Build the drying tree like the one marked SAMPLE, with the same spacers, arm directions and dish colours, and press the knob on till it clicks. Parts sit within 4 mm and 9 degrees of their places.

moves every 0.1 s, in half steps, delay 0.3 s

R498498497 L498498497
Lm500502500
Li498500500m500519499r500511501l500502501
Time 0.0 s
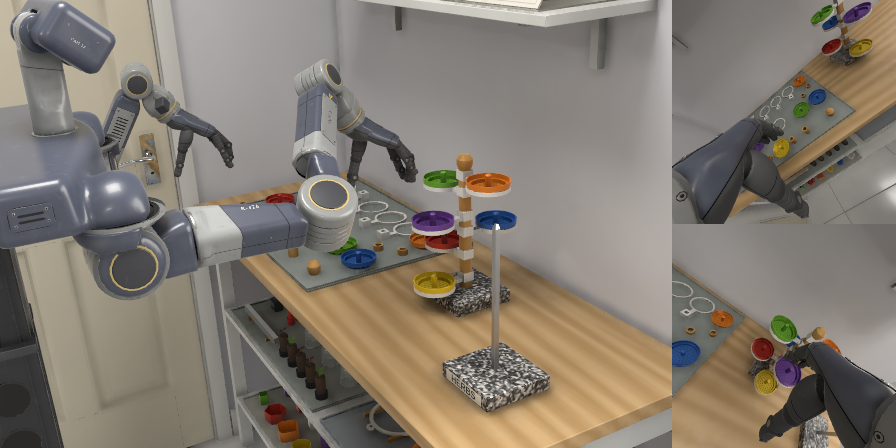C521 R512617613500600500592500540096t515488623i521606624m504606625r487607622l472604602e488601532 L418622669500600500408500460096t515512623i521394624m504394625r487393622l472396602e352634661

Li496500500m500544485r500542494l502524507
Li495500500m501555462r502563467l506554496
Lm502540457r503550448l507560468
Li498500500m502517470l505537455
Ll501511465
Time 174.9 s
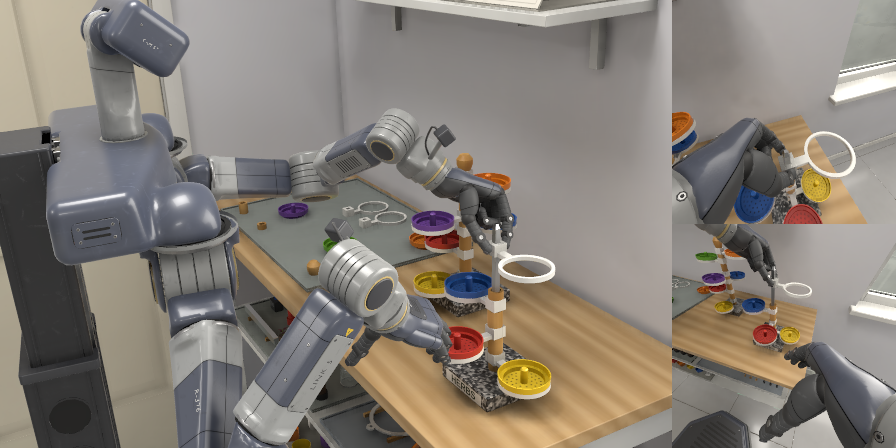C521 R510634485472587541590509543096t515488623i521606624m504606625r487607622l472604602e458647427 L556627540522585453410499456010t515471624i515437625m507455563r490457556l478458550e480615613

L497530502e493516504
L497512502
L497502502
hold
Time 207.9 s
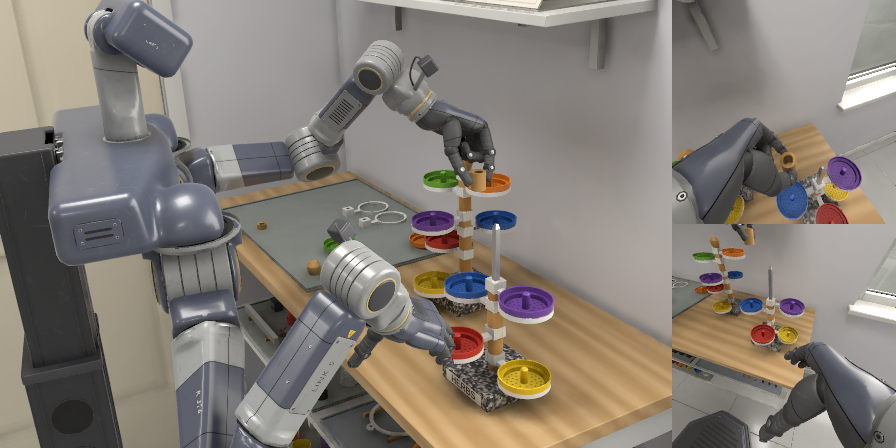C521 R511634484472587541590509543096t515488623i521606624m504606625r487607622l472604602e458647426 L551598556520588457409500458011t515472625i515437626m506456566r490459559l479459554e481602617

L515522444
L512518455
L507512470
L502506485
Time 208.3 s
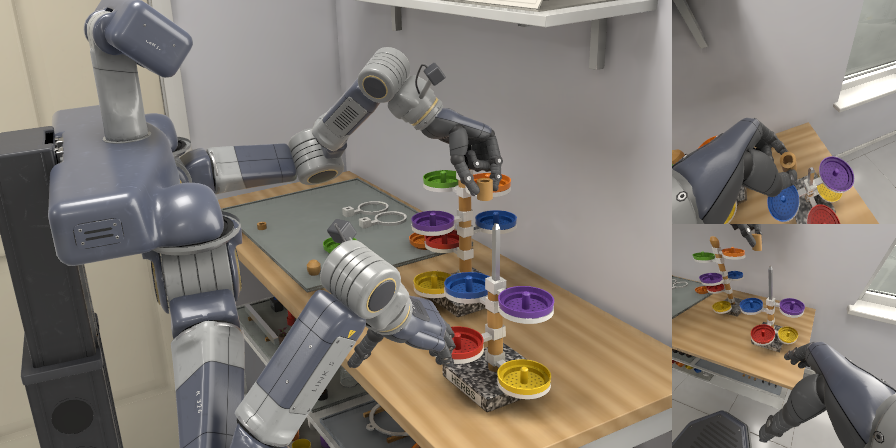C521 R511634484472587541590509543096t515488623i521606624m504606625r487607622l472604602e458647426 L554601547519588457409500458011t515472625i515437626m506456566r490459559l479459554e484603610

L499502494
hold
hold
hold
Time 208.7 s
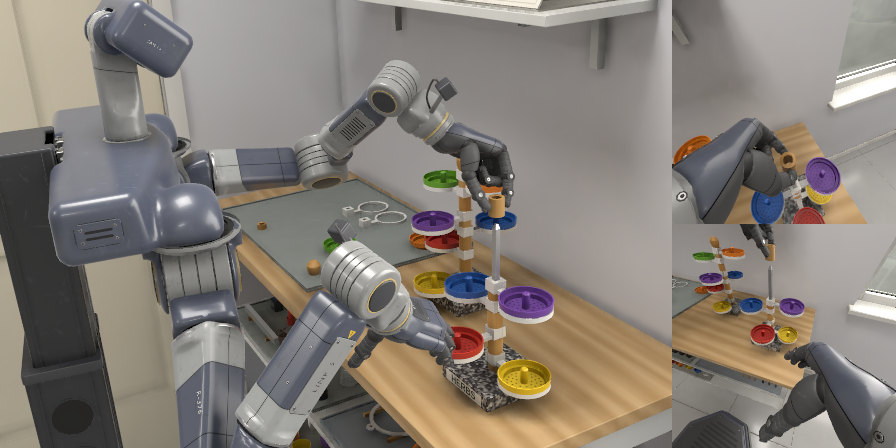C521 R511634484472587541590509543096t515488623i521606624m504606625r487607622l472604602e458647426 L556604541520588457409500458011t515472625i515437626m506456566r490459559l479459554e485603606

L497514502t502489497i501510497l500500499e499502506
L497528502t502486496i502513496m500500499r500499498l500499498
L495538503m500499498
L497542502t501486496i502515495m500499498r500499498l500499498
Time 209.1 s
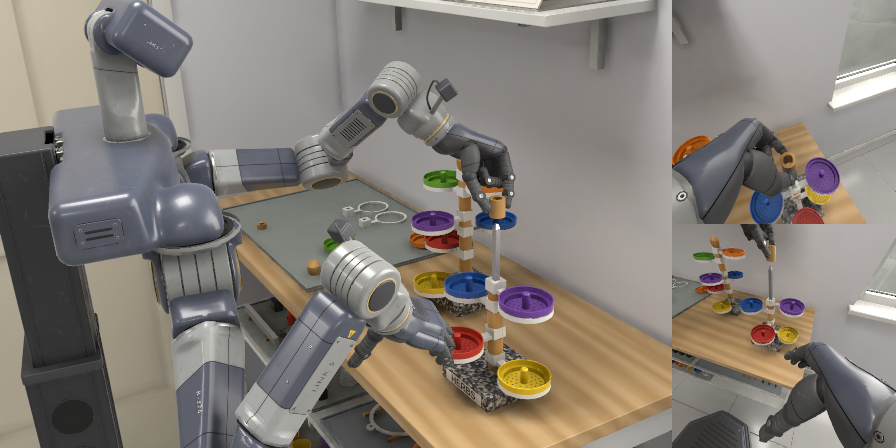C521 R511634484472587541590509543096t515488623i521606624m504606625r487607622l472604602e458647426 L556605541520588457409500458011t515472625i515437626m506456566r490459559l478459554e485604607

L497560502m500500498r500499498
L497576502
L497574502e487544513
L497564502
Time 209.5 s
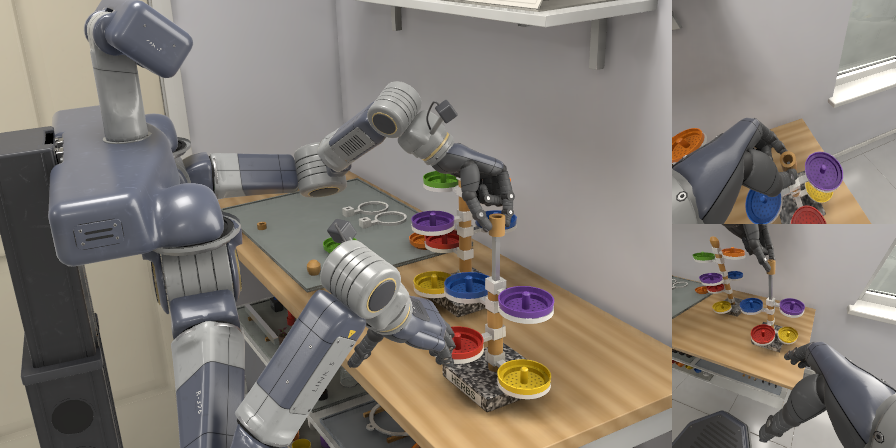C521 R511634484472587541590509543096t515488623i521606624m504606625r487607622l472604602e458647426 L556616541520588457409500458010t516471624i515437626m507455564r490457557l478458551e484611609

L497546502
L497530502
L496514500
hold
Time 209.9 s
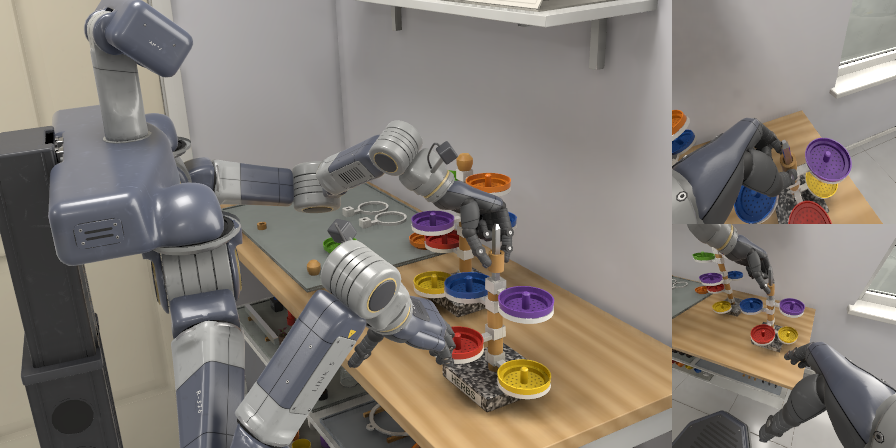C521 R511634484472587541590509543096t515488623i521606624m504606625r487607622l472604602e458647426 L556630541520588457409500458010t516471624i515437626m507455563r490457556l478458551e481619611

L498500501
hold
Lt500489497i502511497
L498498501t500496499i501504499
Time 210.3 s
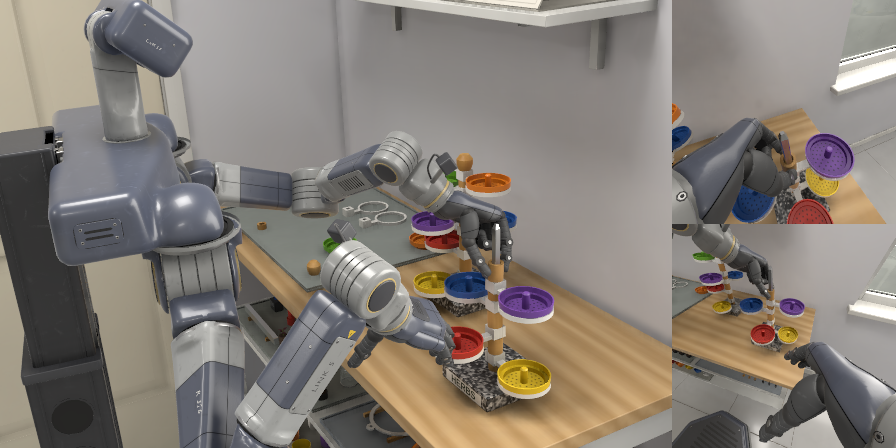C521 R511634484472587541590509543096t515488623i521606624m504606625r487607622l472604602e458647426 L555632541520588457409500458010t516472624i515437626m507455563r490457556l478458551e481621611

L498496501t500501500i500499500
L496494500t500502500i499498500
L494492506t500503500i499497500
L486480523t500504500i500496500
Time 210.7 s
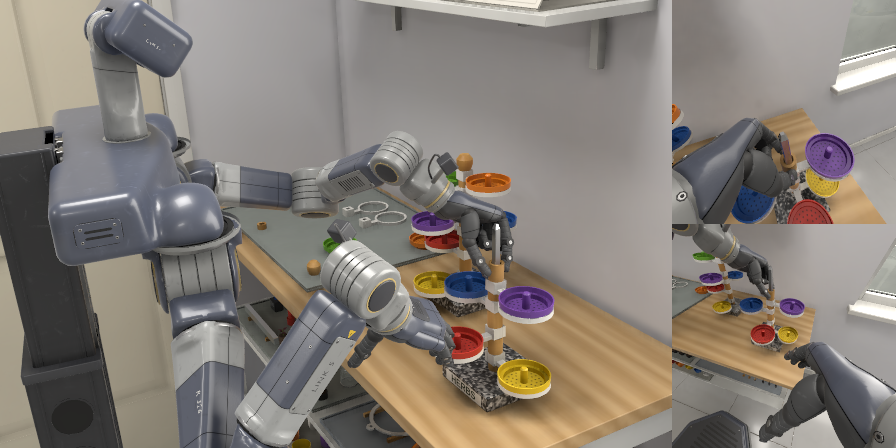C521 R511634484472587541590509543096t515488623i521606624m504606625r487607622l472604602e458647426 L556632541520588457409500458012t516473624i515436626m507455563r490457556l478458551e481620611

L476468545t500506500i500492500m500499503r500502503l501502502
L458472569500492500500t499503500i500494500m500501505r500502506l500501503e477498550
L441484584499484498500m500500506r500502506l501502505e464508563
L431498590497478499500m500500506r500500502e455520561
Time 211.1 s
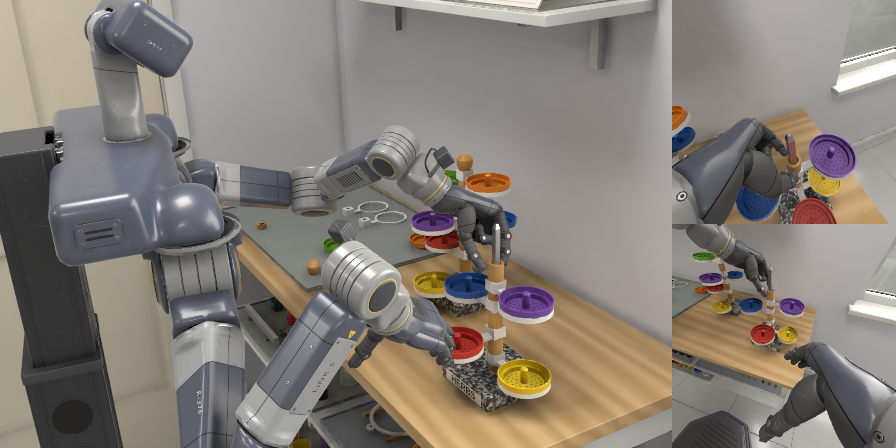C521 R511634484472587541590509543096t515488623i521606624m504606625r487607622l472604602e458647426 L553628546520588457409500458019t516477624i515431626m507455564r490458557l478459551e480620615

L427512588497476499500m500500506r500500502l500500502e448532556
L426518586497474499500m500500502r500500502l500500502e443536552
L425520584498472501500m500500502e441534549
L425520587500472500500r500500502l500500502e438534544
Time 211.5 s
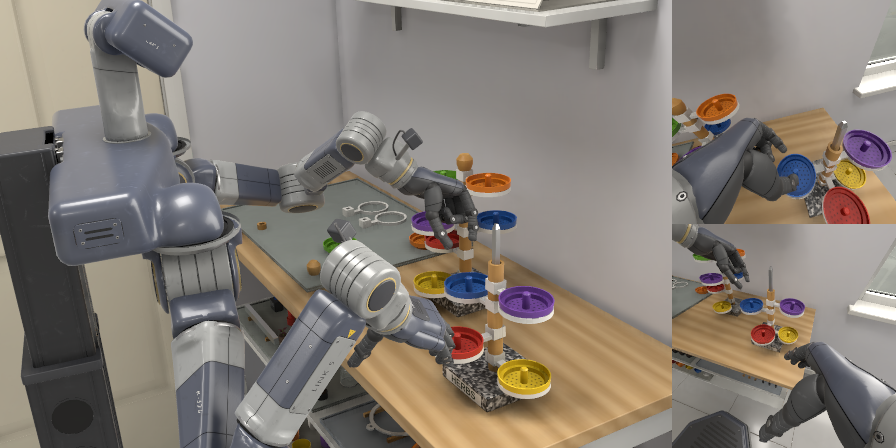C521 R511634484472587541590509543096t515488623i521606624m504606625r487607622l472604602e458647426 L540627564527587459417500445022t515479624i515427626m507456572r490459562l479460556e470624628

L425520587499472498500r500500502e429536542
L427520588497472499500m500501501e425536535
L433520589498472501500l501500501e421534532
L439522592500472500500e415538527
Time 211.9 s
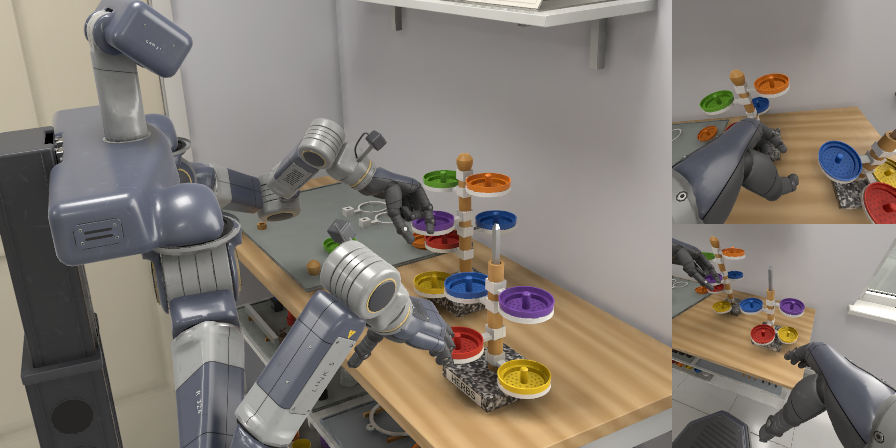C521 R511634484472587541590509543096t515488623i521606624m504606625r487607622l472604602e458647426 L525631583536586465430500429022t515479624i515427626m507456573r490459565l478460558e456632638

L445524598499472498500l501501501e407538518
L454526600499472498500e404536512
L465526602499472498500e408534503
L475528603499472498500e416532493
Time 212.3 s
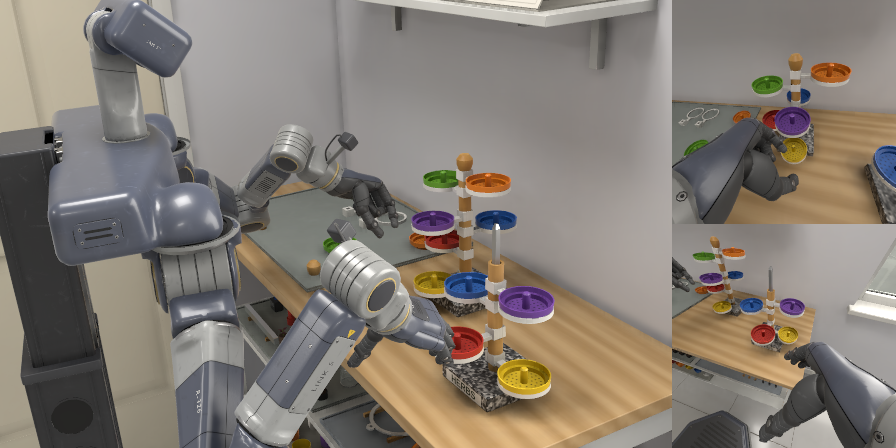C521 R511634484472587541590509543096t515488623i521606624m504606625r487607622l472604602e458647426 L512636603544585472446500416022t515479624i515427626m507457574r490459566l479461559e437640644

L480530604499472498500e424528488
L486530606501472497500e437524485
L490530605501474497500e448520485
L492530604500474496500e460518485
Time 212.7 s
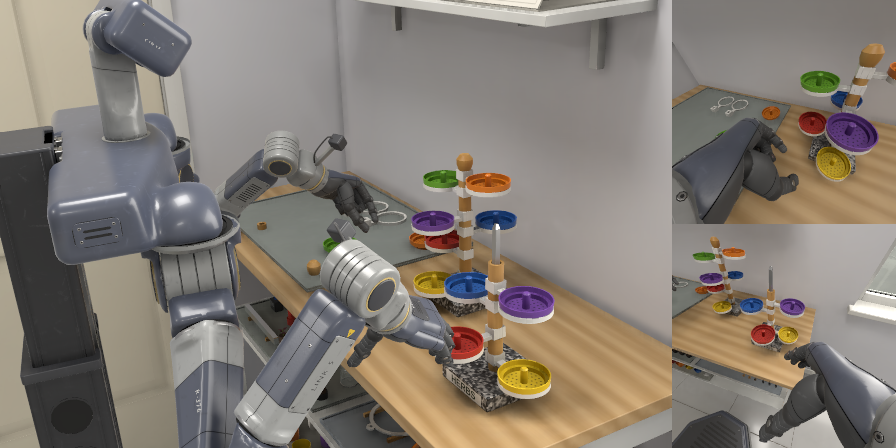C521 R511634484472587541590509543096t515488623i521606624m504606625r487607622l472604602e458647426 L506642626550584481465499406022t515479624i515427626m507457574r490459566l479461560e418647643

L492530604500472496500e470514486
L492530604501472497500e479510489
L492530604501474497500e486506492
L492530604500474496500e491504496
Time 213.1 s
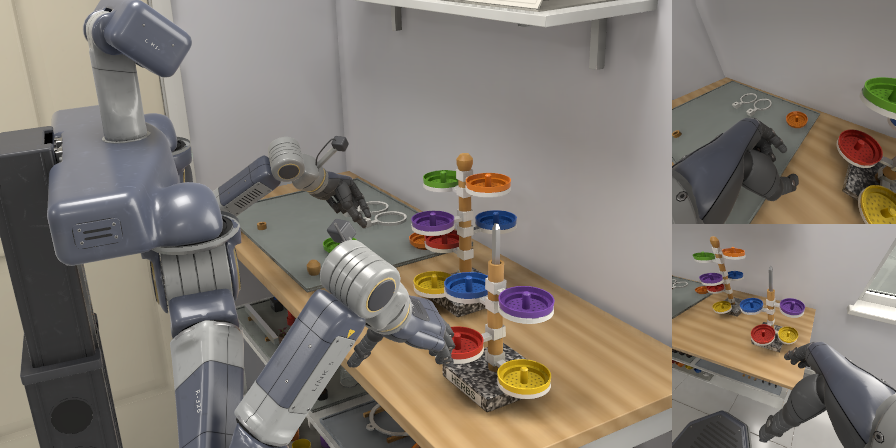C521 R511634484472587541590509543096t515488623i521606624m504606625r487607622l472604602e458647426 L505649649555583491484500401021t515479624i515427626m507457574r490459566l479461560e408651639

L492530604500472496500e497500499
L492530604502472496500e504498502
L492530604502472496500e510496505
L493528603502474496500e517492508
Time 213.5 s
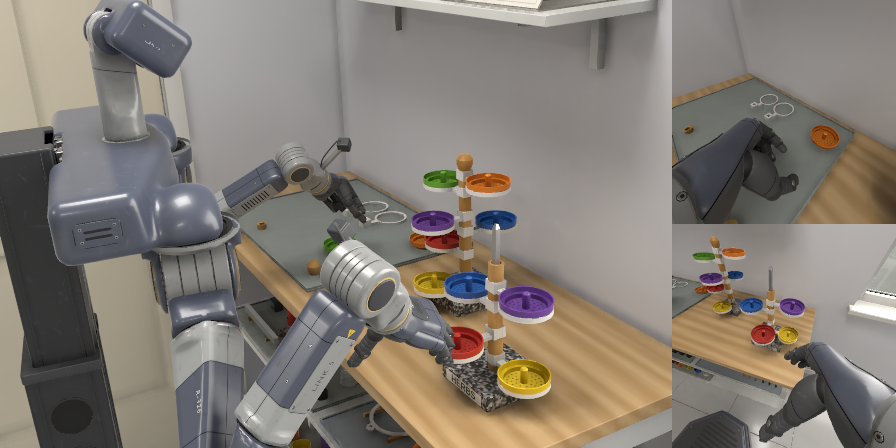C521 R511634484472587541590509543096t515488623i521606624m504606625r487607622l472604602e458647426 L503656673558582502504499400021t515479624i515427626m507457574r490459566l479461560e406652638

L494528605502474496500e522488512
L493528603502472496500e527484516
L494528600502472496500e532482518
L495524590501476497500e534480517
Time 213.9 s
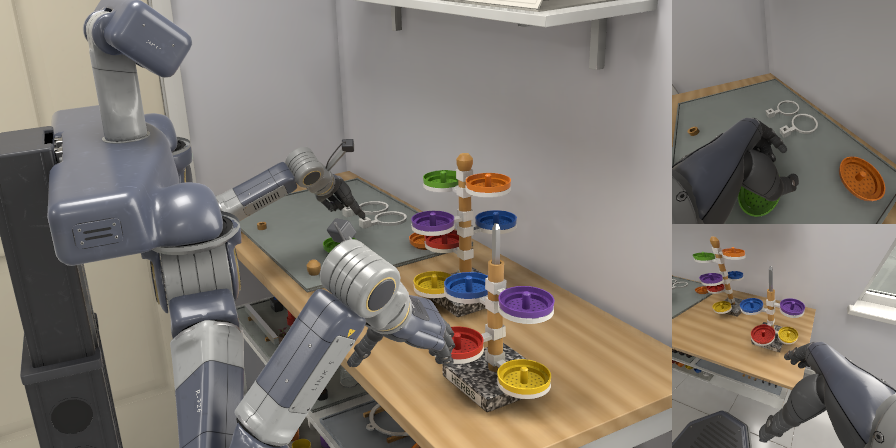C521 R511634484472587541590509543096t515488623i521606624m504606625r487607622l472604602e458647426 L502663697558580514524500403021t515479624i515427626m507457574r490459566l479461560e409650640

L497520575501480497500e533480515
L499512548503488498500
L499504524502492499500
L499498510
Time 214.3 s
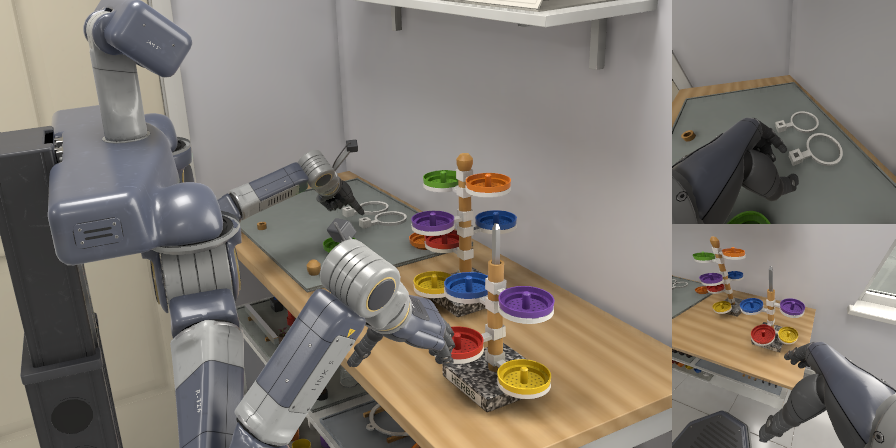C521 R511634484472587541590509543096t515488623i521606624m504606625r487607622l472604602e458647426 L501669717556579524541499409021t515479624i515427626m507457574r490459566l479461560e415646644

L500498504
hold
hold
hold
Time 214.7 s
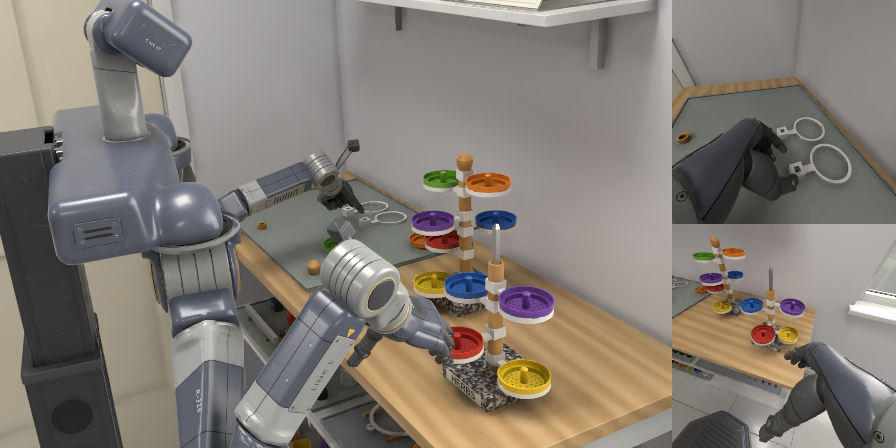C521 R511634484472587541590509543096t515488623i521606624m504606625r487607622l472604602e458647426 L501670721555579527544500410021t515479624i515427626m507457574r490459566l479461560e417645644

hold
hold
L500498496
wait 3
L507512503
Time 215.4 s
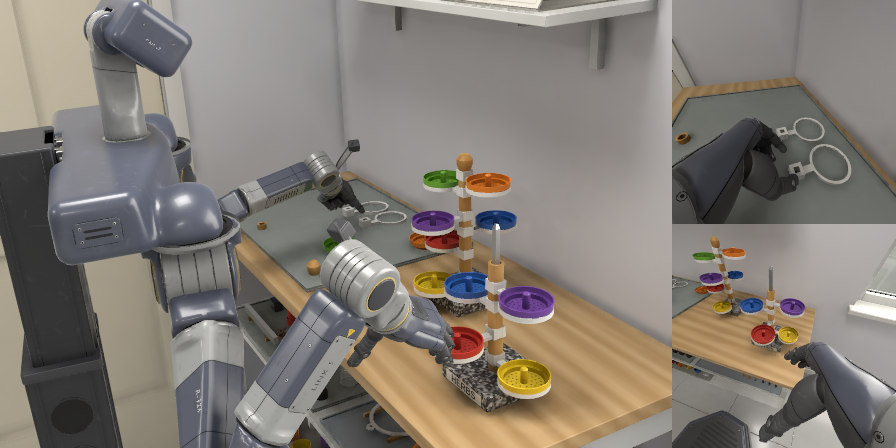C521 R511634484472587541590509543096t515488623i521606624m504606625r487607622l472604602e458647426 L501670721555579527544500410021t515479624i515427626m507457574r490459566l479461560e417645644

L516528507
L520536509
L517536508502500499500t500495500i500506500
L509532504i500507500
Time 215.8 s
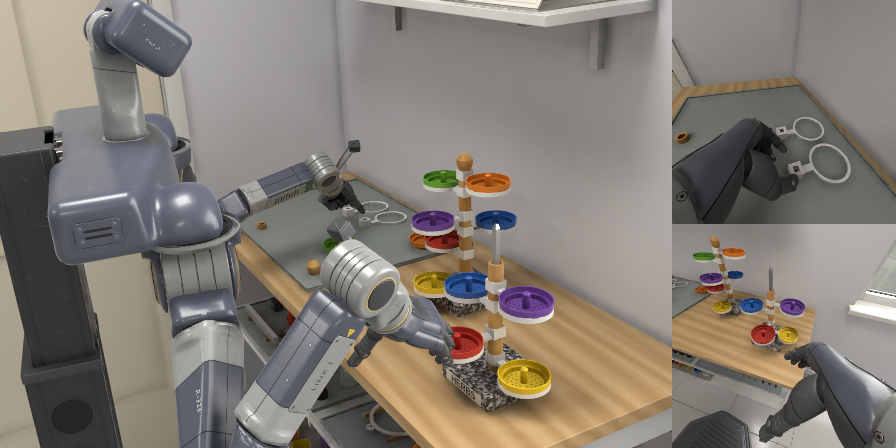C521 R511634484472587541590509543096t515488623i521606624m504606625r487607622l472604602e458647426 L502672721555579527544500410021t515479624i515427626m507457574r490459566l479461560e419645644

L503526501t500495500i500507500
L500514500t500495500i500508500
Lt500496500i501508500
L499500498t500500499i501504499
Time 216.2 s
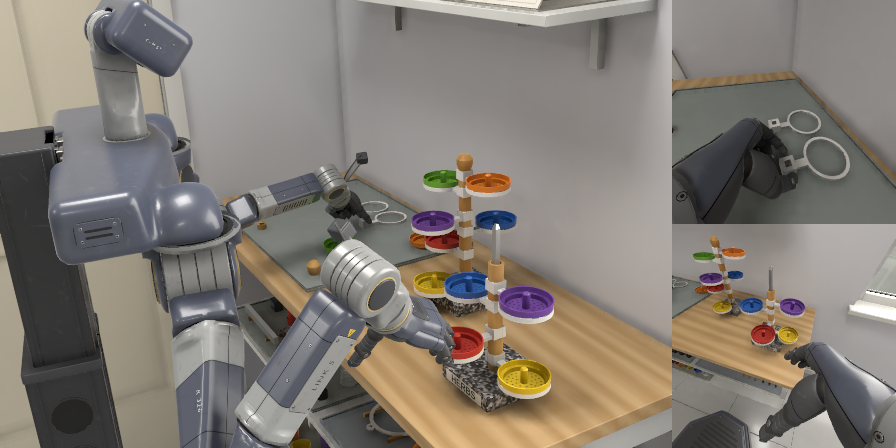C521 R511634484472587541590509543096t515488623i521606624m504606625r487607622l472604602e458647426 L506680723555579527544500410015t515474624i515433626m507457574r490459566l479461560e422646643

Lt500493498i501509497m500500499l500500499
Lt501484496i502514495m500500497r500500497l500500497
Lt502479494i503518493
Lm500500497r500500497l501500497
